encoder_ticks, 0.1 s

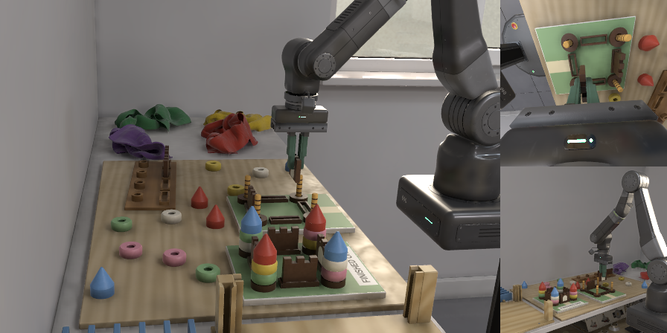R joints -8 30 104 0 46 -81, 462 -9 952, 1 0 -100, 100 -1 1, 10. Torso joints 483. Base. Camera 796 1190 1339, -18 -93 -31, -98 18 4
1955,2387,3233,2045,2567,1125,10,483,0,0,2048

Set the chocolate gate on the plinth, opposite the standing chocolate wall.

1936,2404,3291,2045,2494,1138,9,483,0,0,2048
